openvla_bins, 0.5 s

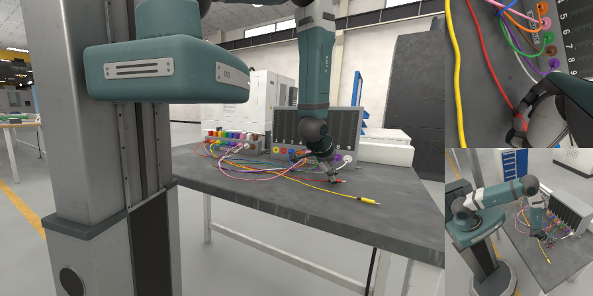R 380 119 694, 42 91 -2, 44 -18 88, 0, tips 17 35 106, 18 57 108, 6 44 69. Base. Camera 260, 0 -98 -20

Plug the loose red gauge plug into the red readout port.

128 120 126 128 128 128 1 128 124 130 128 131 130 128 128 124 128 128 128
